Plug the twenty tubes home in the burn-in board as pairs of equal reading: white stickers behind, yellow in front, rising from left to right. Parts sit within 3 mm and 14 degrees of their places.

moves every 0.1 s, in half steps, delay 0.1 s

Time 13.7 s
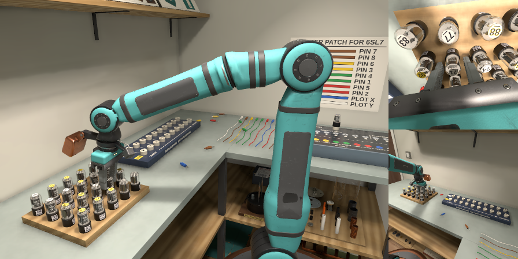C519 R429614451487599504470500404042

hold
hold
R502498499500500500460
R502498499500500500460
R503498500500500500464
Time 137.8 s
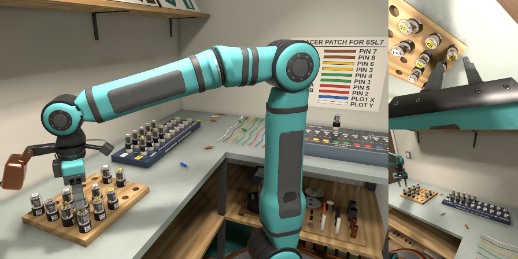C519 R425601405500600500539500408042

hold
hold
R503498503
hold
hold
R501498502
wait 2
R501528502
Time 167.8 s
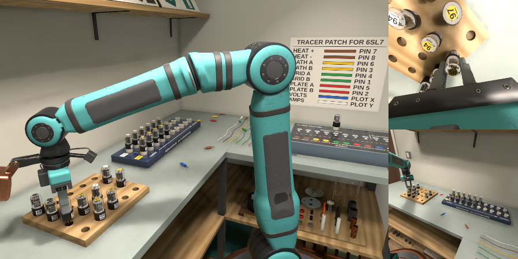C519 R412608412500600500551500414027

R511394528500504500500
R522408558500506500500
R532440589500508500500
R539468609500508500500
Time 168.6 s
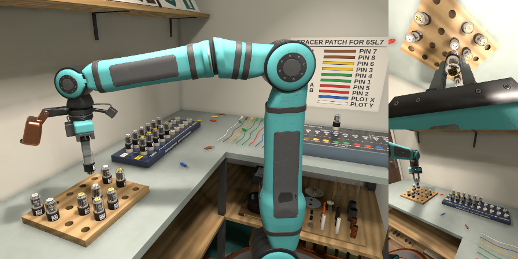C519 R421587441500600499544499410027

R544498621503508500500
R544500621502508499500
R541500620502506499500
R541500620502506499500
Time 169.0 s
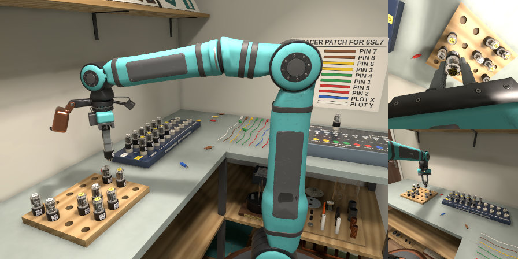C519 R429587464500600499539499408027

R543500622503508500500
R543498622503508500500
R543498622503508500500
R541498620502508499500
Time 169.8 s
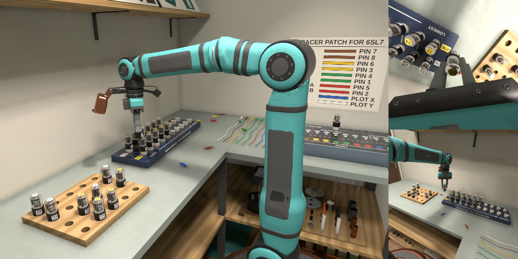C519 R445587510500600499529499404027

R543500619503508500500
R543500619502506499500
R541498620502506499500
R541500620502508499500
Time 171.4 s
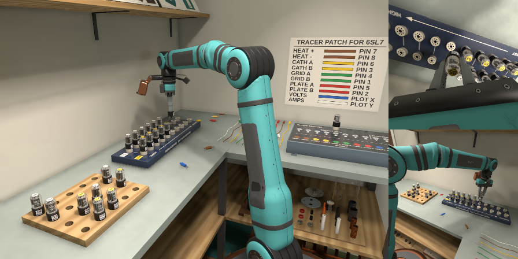C519 R469587582500600500514500401027

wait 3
R502496496
hold
hold
R500498497
hold
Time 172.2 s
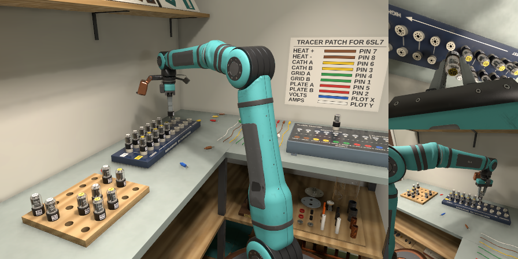C519 R469587581500600500514500401027

hold
R503528503
R504558507
R504574507
R502566506500502500500
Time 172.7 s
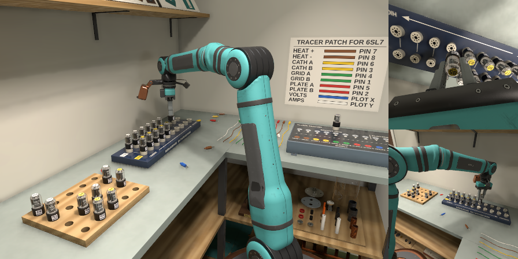C519 R469595583500600500514500401027

R503548500
R502534499
R506518500
R508510503
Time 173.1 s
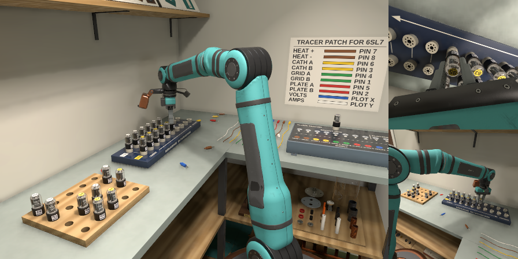C519 R469604583500600500513500401027

hold
hold
hold
hold
R500508497
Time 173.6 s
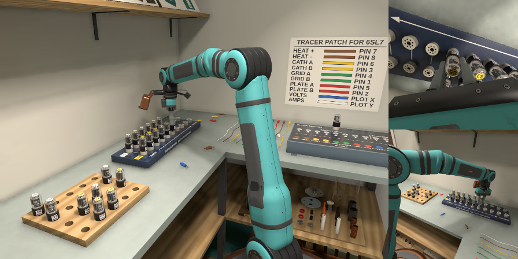C519 R470605584500600500513500401027

R499520496
R499526496
R500520497
R500520497
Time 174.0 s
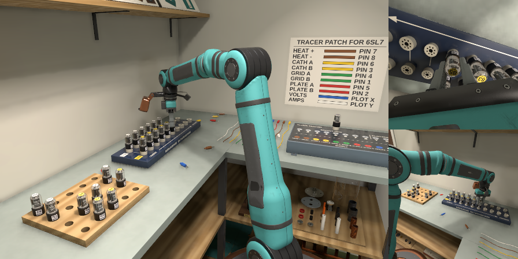C519 R470608584500600500513500401027

R500518497
R500506497
R500496497
R500494497
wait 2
R502496496500500500511
R500496497500500500515
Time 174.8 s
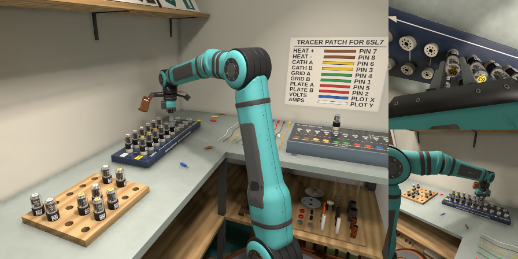C519 R470608584500600500513500401027

R500498497
R502494499
R503476497
R503452497
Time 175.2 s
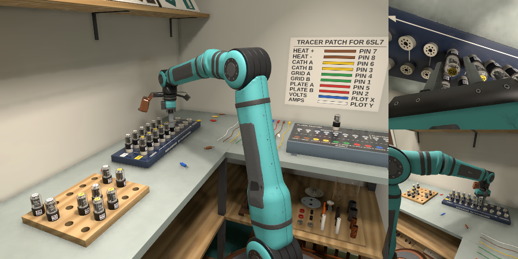C519 R469608583500600500513500401042

R500430497
R498424491
R479444457
R459474419
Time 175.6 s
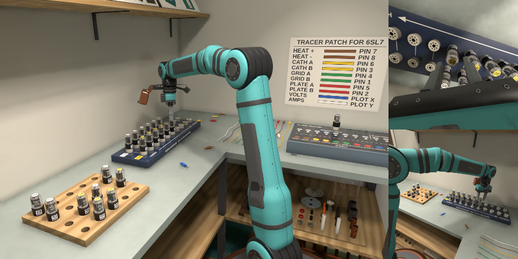C519 R469597583500600500513500401042

R445492391
R444498387
R442496388
R442498388
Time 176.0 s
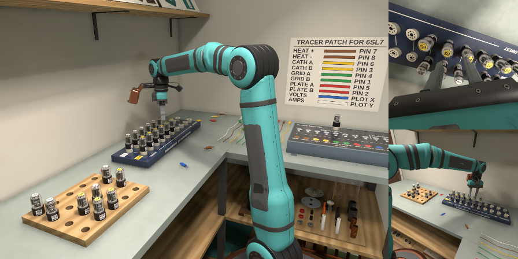C519 R460594566501600500513500401042

R442496388
R442498388
R442498388
R442498388
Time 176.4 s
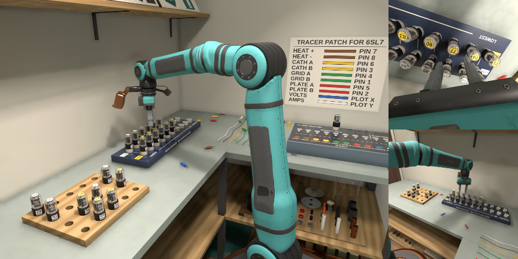C519 R449594545501600501513500401042

R444498387
R443496386498498501500
R441496387
R441498387
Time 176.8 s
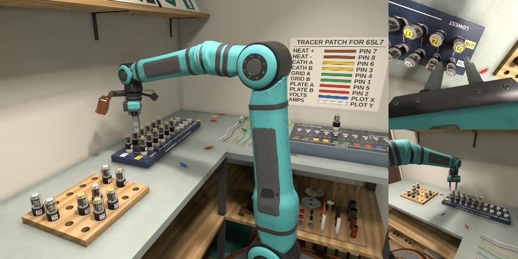C519 R438594524501600501513501401042

R442498388
R444498387
R442498388
R442498388
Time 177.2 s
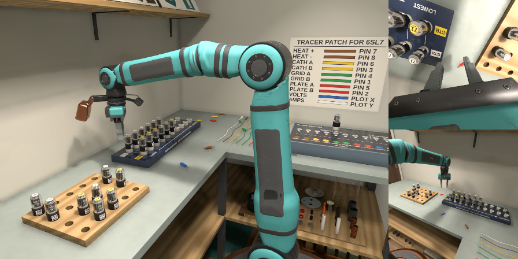C519 R426594503501600501514500401042

R441498387
R441498387
R442498388
R442498388
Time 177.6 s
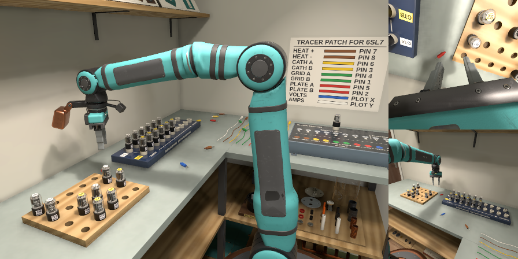C519 R415594481501600501514501401042

R442498388
R441498387
R442506388
R441514390
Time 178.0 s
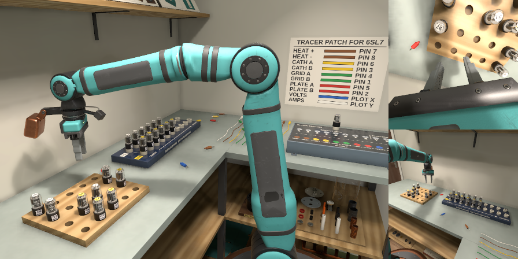C519 R404594460501600501514501401042

R442520391
R442520391
R442522391
R445522397
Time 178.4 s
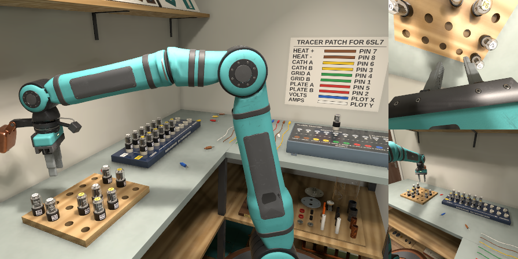C519 R393597439501600501514501401042

R461514428
R480506462
R495498488
hold
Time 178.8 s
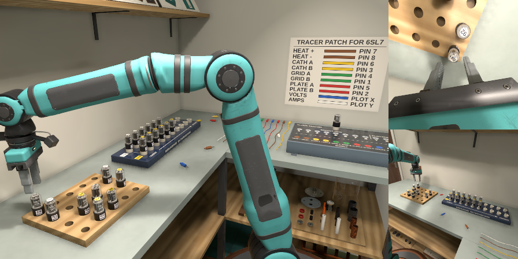C519 R385601424501600501514500401042

hold
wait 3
R503498503
hold
R503498503
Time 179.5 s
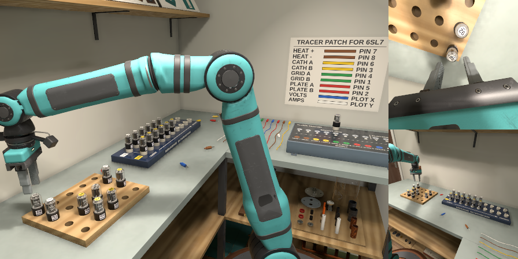C519 R384601424500600500514500401042

hold
hold
R501528502
R501556502
R501568502
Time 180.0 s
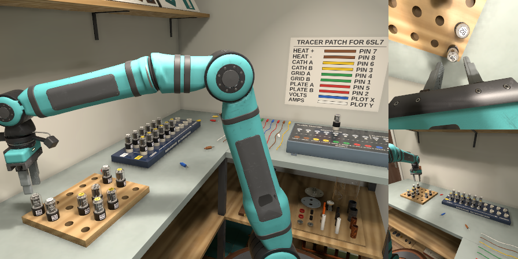C519 R384602424500600500514500401042

R501556502
R501534502
R503518500
hold
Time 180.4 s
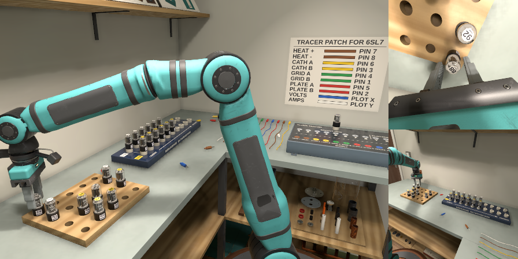C519 R384614425501600500514500401042

hold
hold
R501498502500500500460
R501498502500500500460
R501498502501500502460
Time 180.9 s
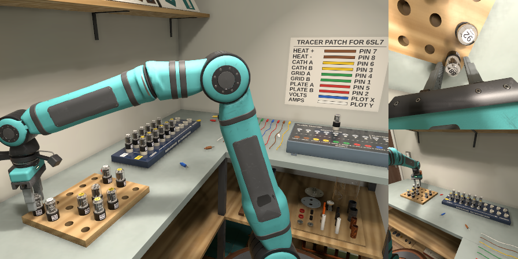C519 R384614425500600500514500401042

R503498500501500502490
R503498500500500500490
R503498500500500500490
hold
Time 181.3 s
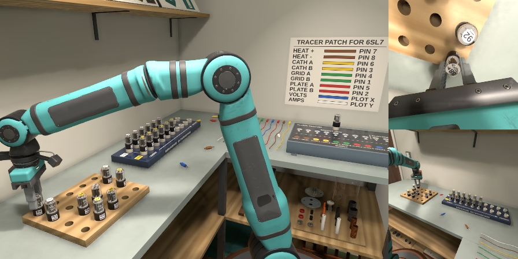C519 R384614425500600501514501401028

hold
hold
hold
R500470500
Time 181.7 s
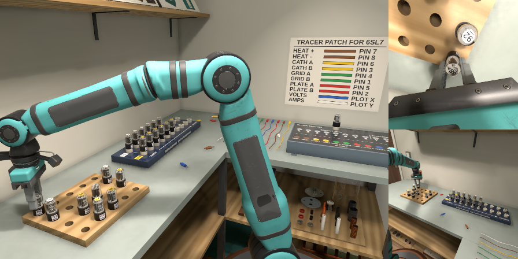C519 R384614425500600501514501401028

R500440500
R501408502
R507394505500498500500
R520394523500496500500
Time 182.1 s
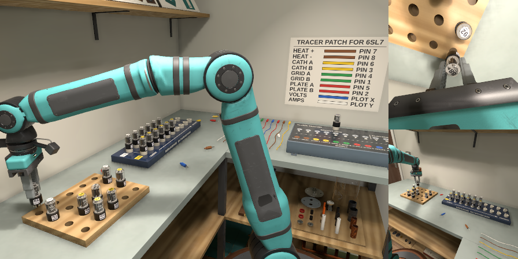C519 R384603425500600501514501401028

R538406547500492500500
R550438579500490500500
R554468601500488500500
R552490614500488500500
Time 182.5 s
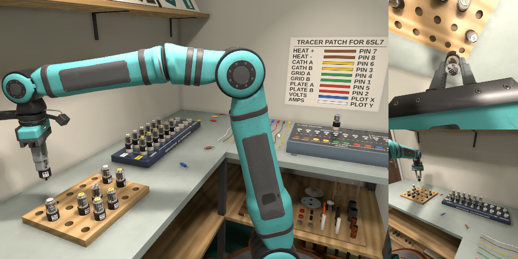C519 R391588435499600500519500402027

R552496617500490500500
R552498617502490499500
R552498617502490499500
R552498617502488499500
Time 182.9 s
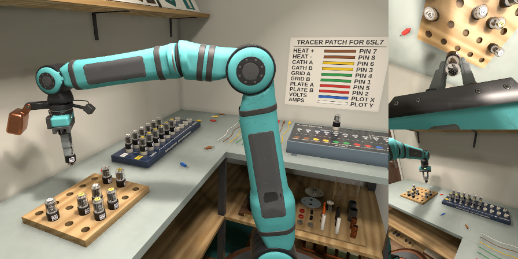C519 R401587457500600500526500404027

R552496617500488500500
R550498618503488500500
R550498618503490500500
R550498618503490500500
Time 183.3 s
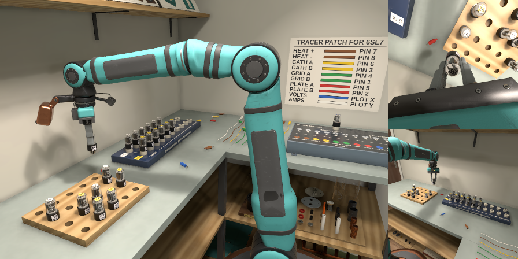C519 R410587480500600500534500406027

R549498617502490499500
R549498617502488499500
R549498617502488499500
R549498617501488502500
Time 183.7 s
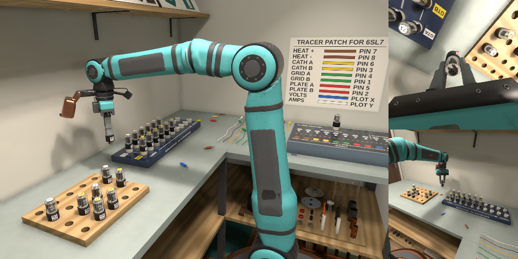C519 R419587502500600500540500409027

R549498617503490500500
R549498617502490499500
R547498618502490499500
R547498618502488499500
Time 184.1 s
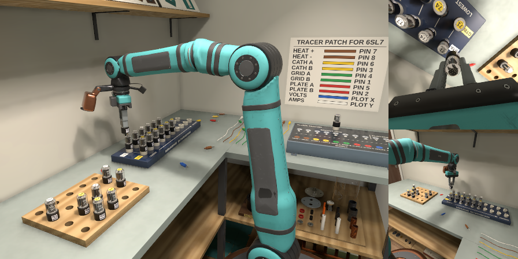C519 R428587525500600500547500412027

R547498618503488500500
R547498618503488500500
R547498618502490499500
R547498618502490499500
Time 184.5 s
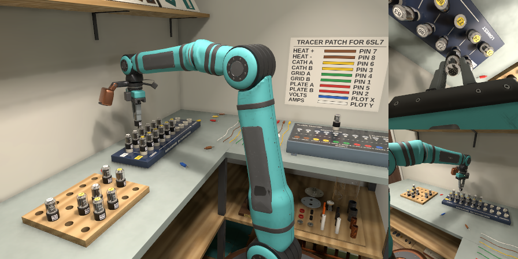C519 R437587547499600500554500416027

R546498617502490499500
R546498617502488499500
R544498618502488499500
R544498618503490500500
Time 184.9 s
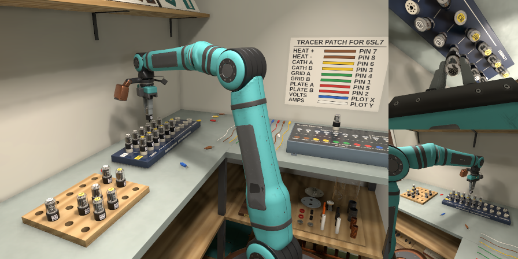C519 R446587570500600500560500420028

R544498618503490500500
R546498617502490499500
R544498611502490499500
R532498579500492500500
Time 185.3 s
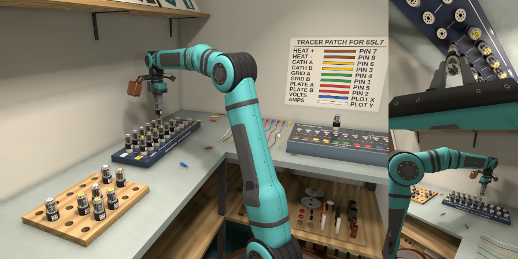C519 R454587593499600500565500424028

R517496541
hold
R503496500
hold
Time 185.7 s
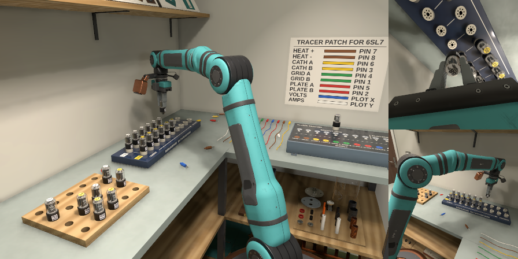C519 R457587601499600500567500426028

hold
hold
hold
R500496494
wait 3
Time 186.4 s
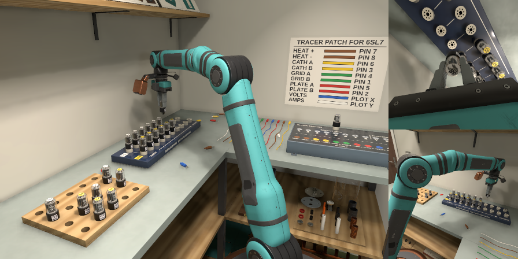C519 R457587601499600500567500426028

R503528500
R504558505
R505574506
R504566505
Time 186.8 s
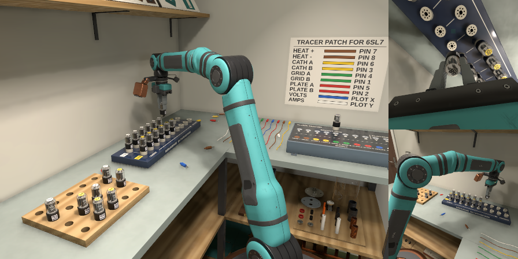C519 R457592601499600500567500426028

R504548502
R503532500
R506518500
R507510502
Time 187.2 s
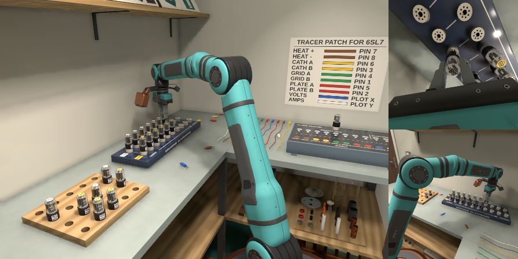C519 R458603602499600500567500426028

R507504502
R504504502
hold
hold
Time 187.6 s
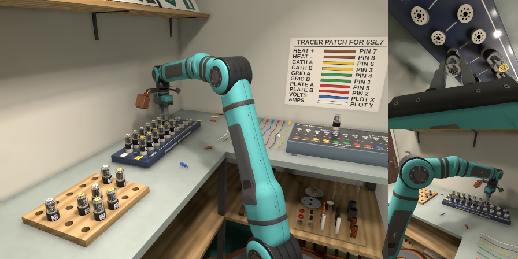C519 R458605603499600500567500426028

hold
hold
R503496500
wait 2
R502508499
